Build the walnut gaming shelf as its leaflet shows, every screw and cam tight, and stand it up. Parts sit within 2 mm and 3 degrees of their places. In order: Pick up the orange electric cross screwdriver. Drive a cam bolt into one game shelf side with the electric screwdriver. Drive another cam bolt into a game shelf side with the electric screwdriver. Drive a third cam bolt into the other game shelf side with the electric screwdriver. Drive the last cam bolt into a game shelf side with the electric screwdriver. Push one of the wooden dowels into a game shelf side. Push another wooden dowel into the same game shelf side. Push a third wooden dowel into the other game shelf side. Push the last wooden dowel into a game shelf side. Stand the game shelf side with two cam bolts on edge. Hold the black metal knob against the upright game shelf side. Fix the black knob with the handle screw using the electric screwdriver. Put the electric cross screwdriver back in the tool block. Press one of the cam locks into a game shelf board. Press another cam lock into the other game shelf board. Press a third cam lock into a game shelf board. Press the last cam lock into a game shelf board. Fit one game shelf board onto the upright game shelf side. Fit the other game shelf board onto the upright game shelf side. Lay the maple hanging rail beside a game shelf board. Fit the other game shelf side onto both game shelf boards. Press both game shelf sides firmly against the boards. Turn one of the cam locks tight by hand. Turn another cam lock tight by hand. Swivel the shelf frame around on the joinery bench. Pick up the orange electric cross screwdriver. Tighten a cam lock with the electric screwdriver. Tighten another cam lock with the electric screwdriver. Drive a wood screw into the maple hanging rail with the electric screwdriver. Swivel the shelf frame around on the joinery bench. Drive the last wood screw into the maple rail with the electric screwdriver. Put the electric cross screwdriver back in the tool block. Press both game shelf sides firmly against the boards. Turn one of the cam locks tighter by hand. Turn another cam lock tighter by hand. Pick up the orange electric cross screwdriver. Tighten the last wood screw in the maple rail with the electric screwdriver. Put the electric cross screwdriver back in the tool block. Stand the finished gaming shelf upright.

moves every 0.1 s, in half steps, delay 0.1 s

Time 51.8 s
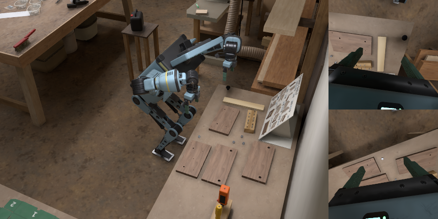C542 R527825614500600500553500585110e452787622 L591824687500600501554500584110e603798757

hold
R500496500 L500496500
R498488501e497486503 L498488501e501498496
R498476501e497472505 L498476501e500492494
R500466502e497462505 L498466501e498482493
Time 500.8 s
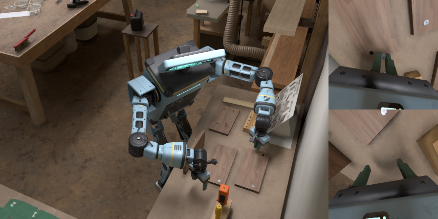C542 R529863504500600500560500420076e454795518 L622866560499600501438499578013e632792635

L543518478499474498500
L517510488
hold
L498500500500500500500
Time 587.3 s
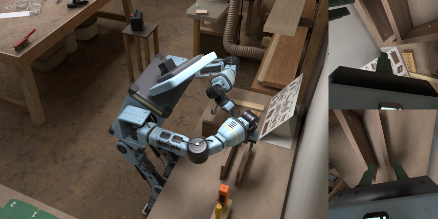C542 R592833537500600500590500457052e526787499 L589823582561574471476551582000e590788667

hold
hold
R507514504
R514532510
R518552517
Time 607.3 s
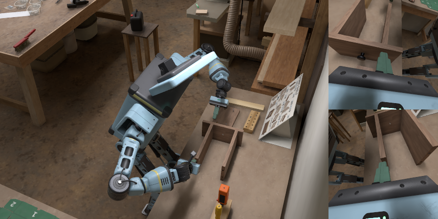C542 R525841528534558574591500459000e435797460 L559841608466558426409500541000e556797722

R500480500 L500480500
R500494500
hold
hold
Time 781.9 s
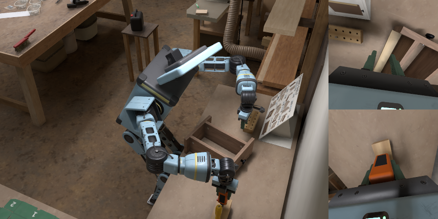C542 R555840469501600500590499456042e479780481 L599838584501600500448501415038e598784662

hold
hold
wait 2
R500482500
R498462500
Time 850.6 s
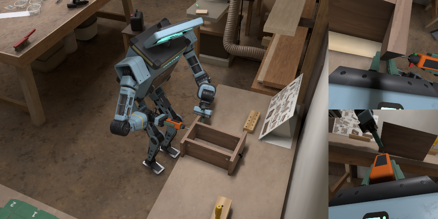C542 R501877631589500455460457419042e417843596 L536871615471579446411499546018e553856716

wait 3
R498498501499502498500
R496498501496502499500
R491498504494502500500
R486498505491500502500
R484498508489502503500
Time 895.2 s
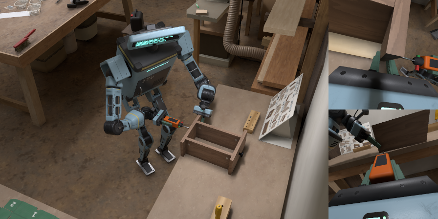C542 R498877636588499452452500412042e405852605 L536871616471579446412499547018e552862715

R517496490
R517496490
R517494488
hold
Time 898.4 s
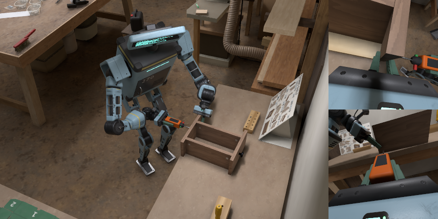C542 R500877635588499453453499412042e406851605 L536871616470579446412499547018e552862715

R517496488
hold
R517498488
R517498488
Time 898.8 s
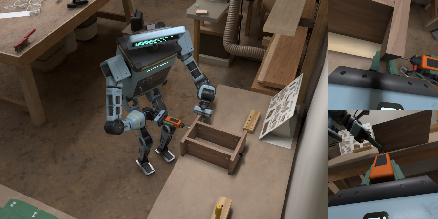C542 R500877635588498453453499412042e406851605 L536871616471579446412499547018e552862714

hold
hold
R517498488
hold
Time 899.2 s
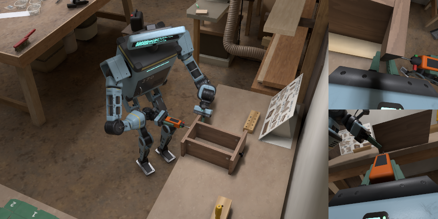C542 R500877635588498453453499412042e406851605 L536871616471579446412499547018e552862714

hold
R517496488
hold
hold
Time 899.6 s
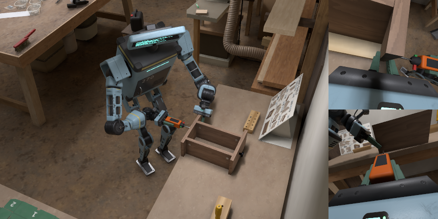C542 R500877635588498453453499412042e406851605 L536871616471579446412500547018e552862714

hold
hold
hold
hold
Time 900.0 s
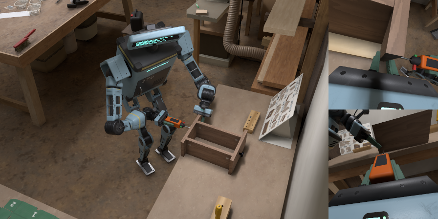C542 R500877635588498453453499412042e406851605 L536871616471579446412500547018e552861714

R517498488
hold
hold
R518498486
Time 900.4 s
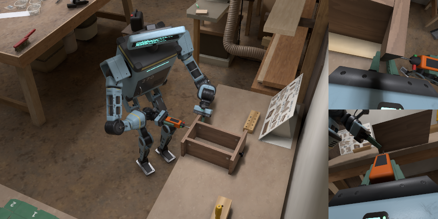C542 R501877635588498453453499412042e406851605 L536871616471579446412500547018e552862714

hold
hold
hold
R517496488
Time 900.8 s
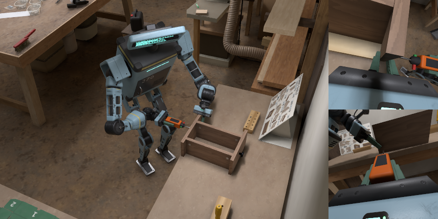C542 R501877634588498453453499412042e406851605 L536871616471579446412500547018e552861714

hold
hold
R518498486
R520498486 L485504509
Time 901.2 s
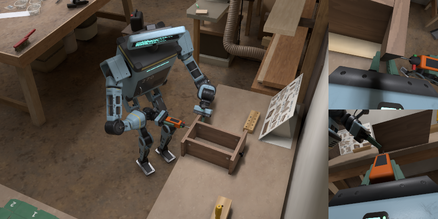C542 R501877634588498453453499412042e406851605 L536870616471579446412500547018e552862714

R522498485 L483504510
R525496483 L481504510
L479504511
R525496482
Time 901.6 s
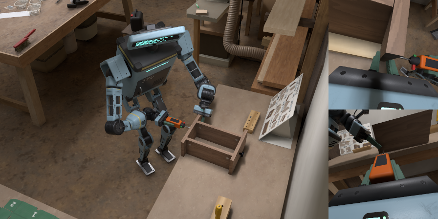C542 R501877634588498453453498412042e407852605 L536870616471579446412500547018e552862714

hold
hold
R525498483
hold
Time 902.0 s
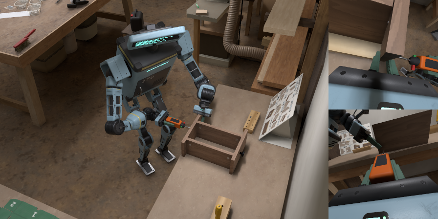C542 R501877634588497453453498412042e407852605 L536870616472579445411500546018e552862714

hold
hold
hold
R520496486 L481504512
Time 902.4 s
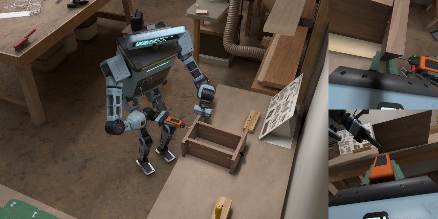C542 R501877634588497453453498412042e407852605 L536870616472579445411500546018e552862714

R517496488 L485504509500504500500
R511498490 L490502506500502500500
R503498495 L495500503
R491500502 L498500501
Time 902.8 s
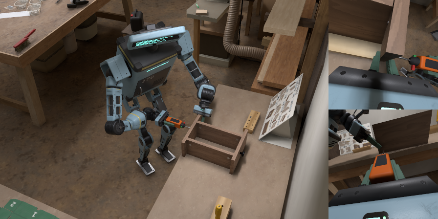C542 R501877634588498453453499412042e406851605 L536870616472579445411500546018e552862714

R477500511 L500498502500500498522
R462500519
R457500522e480504507 L500500500
R467500518e486502505
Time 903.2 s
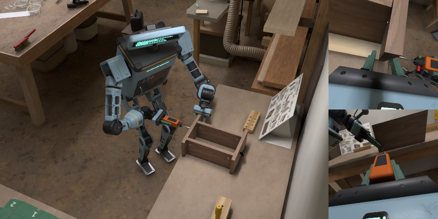C542 R494877638588499452452500412042e402852606 L536870616472579445411500546040e552862714

R481498512
R491500504
R498500501
hold
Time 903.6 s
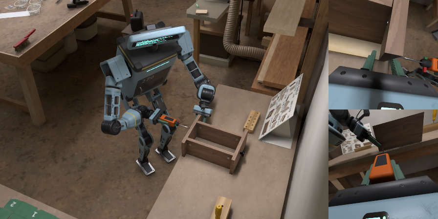C542 R491877639588499453453500412042e401852606 L536870616472579446411500546040e552862714

hold
L500502500
L500506500
L500510500
L499512498
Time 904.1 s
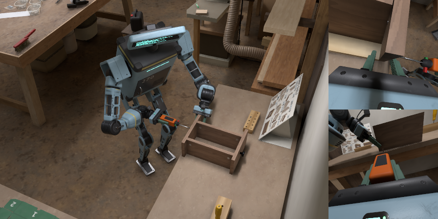C542 R492877639588499453453500412042e401852606 L536871616472579445411501546040e551862714

L498518500
L500522502
L501522502
L501524502
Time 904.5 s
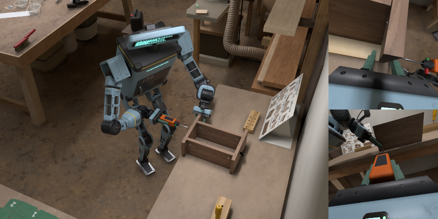C542 R491877639588499453453500412042e401852606 L536871615473578443411502546040e551862715

L501524504
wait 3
L501524504
L501526504
L501528504
L500532506
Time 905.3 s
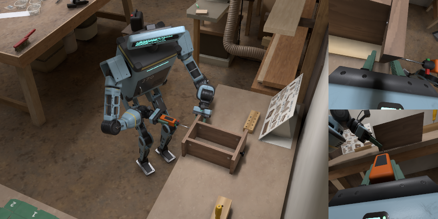C542 R491877639588499453453500412042e401852606 L536871615473577443411503546040e551862715

hold
L502534507
hold
hold
hold
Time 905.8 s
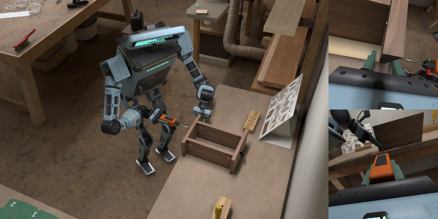C542 R491877639588499453453500412042e401852606 L536871615473577442411504546040e551863715

L500530506
L500526506
L501518504
L501510502
L500502502
L499492504
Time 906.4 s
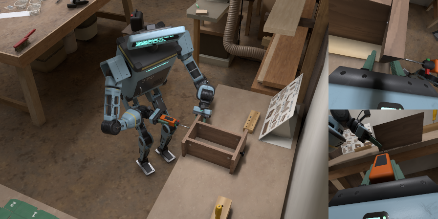C542 R491877639588499453453500412042e401852606 L536871615473578444411502546040e551862715

L504480509
L508466518e519490505
L513452530
L518444535
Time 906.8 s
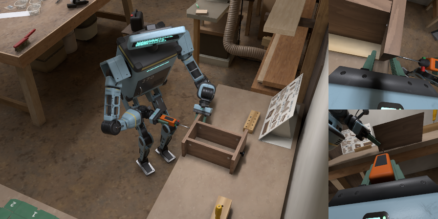C542 R492877639588499453453500412042e401852606 L537867617472579445411501546040e553861714

L515454531
L508470518
L504486509
L501496502
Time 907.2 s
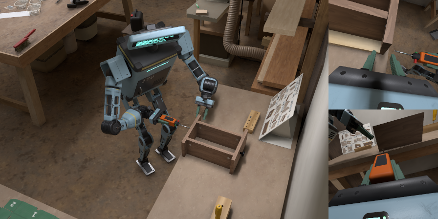C542 R492877639588499453453500412042e401852606 L540857623472579445411500546040e557859715

hold
hold
L521506483500500500460
L546512464
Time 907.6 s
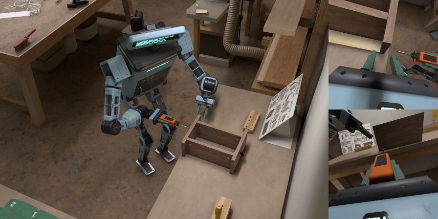C542 R492877639588499453453500412042e401852606 L541857623472579446411500546040e557859715

L570516443502500499500
L588520427504500499500
L595520425504500499500
L590520430503498497500
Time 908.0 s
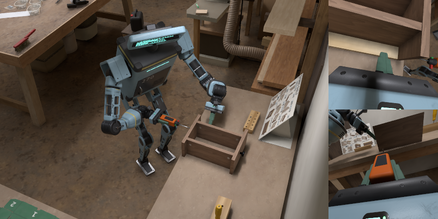C542 R492877639588499452452500412042e401852606 L559861608472581448411499546000e562851704

L566514449
L541508467500500498500e513472474
L520504484
L507502496
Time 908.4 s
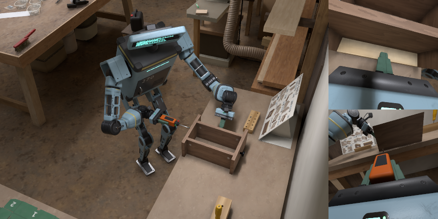C542 R492877639588499453453500412042e401852606 L570864599473582449411500546000e564844697

hold
hold
L500506500
L500514500
L500524502
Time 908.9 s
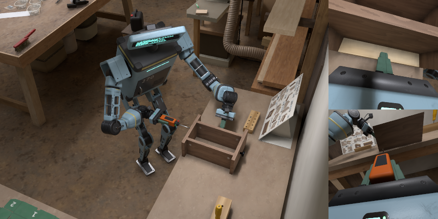C542 R492877639588499453453500412042e401852606 L570865599474582449411500546000e564845697

L500530502
L500524502
L500518502
L500514500
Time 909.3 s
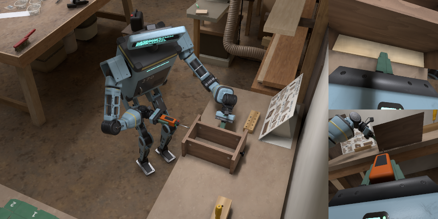C542 R492877639588499453453500412042e401852606 L570870600474582449411500546000e563847698

L500514500
L500512500
L500518500
L500522500
